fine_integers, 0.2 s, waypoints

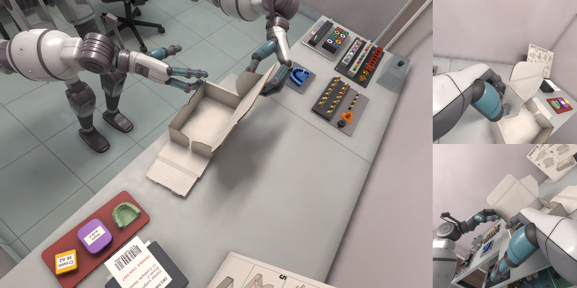R 585 11 967, 30 93 -19, 95 -31 2, 112, tips 22 -10 153, 30 126 155, -7 118 155. L 787 51 1002, -16 -78 -61, -98 18 2, 22, tips 21 -38 151, 30 -82 153, 6 -81 153. Base. Camera 926 -480 1498, -18 50 -85, 80 58 18
58518,1094,96723,-15881,-11824,-13351,11229,2166,-1037,15292,2986,12631,15462,-684,11833,15489,78672,5107,100174,14957,-17788,7165,2239,2109,-3838,15115,3008,-8156,15334,604,-8077,15299,0,0,0

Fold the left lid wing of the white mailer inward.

58277,-2427,95856,-16471,-13532,-13958,9627,2163,52,15349,2986,11649,15516,543,11335,15479,78125,5581,102954,14303,-19728,7977,5176,2105,-2104,15320,3008,-9635,15431,604,-9384,15405,-6,-14,1
